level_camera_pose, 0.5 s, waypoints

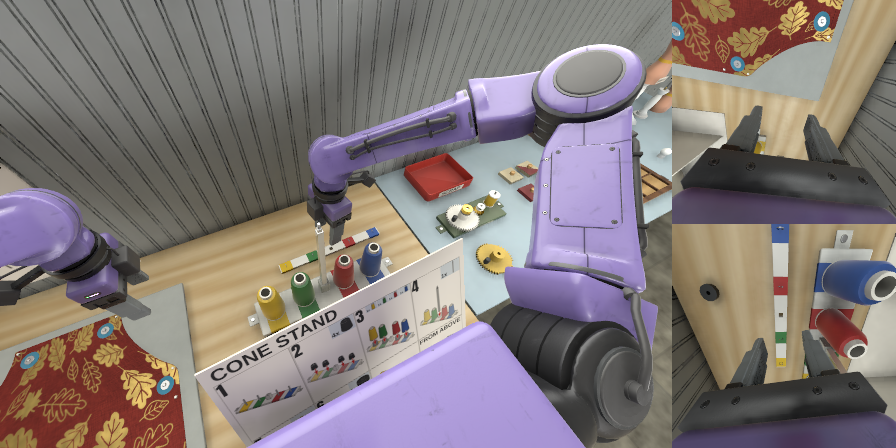R -19 531 368, -5 100 -5, 59 -1 -81, 50. L -349 463 183, 0 100 0, -42 0 91, 59. Base. Head -25 54. Camera 635, 0 81 59, 100 0 0
R495633342495600495559499419050 L413616296500600500458500591059 B500500500 E500500

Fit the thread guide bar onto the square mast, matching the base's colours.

R496648344500600500542500409050
